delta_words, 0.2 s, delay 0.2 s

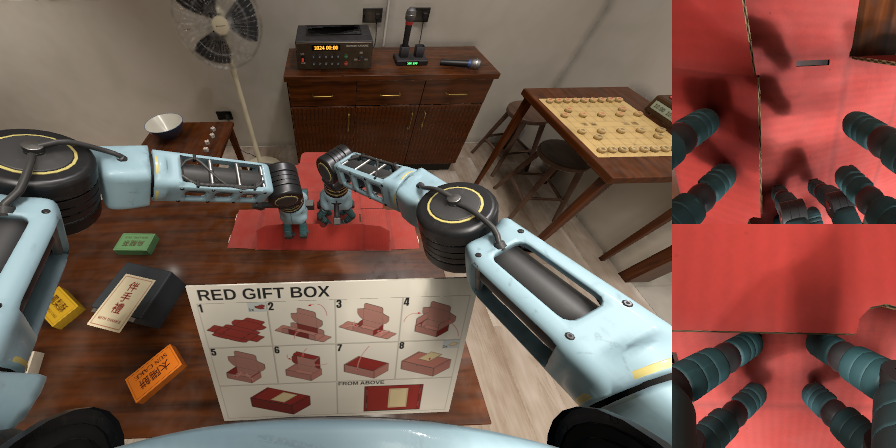R 0 587 473, -1 99 13, -100 0 -3, 24, tips 18 -20 131, 19 21 131, -19 19 131, -19 -19 131. L -100 550 440, 0 93 37, -1 -37 93, 68, tips 19 40 125, 19 -44 127, -19 -38 126, -19 40 125. Base. Head 0 53. Camera 607, 0 79 61, 100 0 0

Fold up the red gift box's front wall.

R down 17 tipaway 1 open 2t500499501i500501502m500500500r500500500 L left 47 up 31 away 4 ccw 8 tipright 3 open 43t500526507i500478505m500472507r500525507 B500500500 E500500
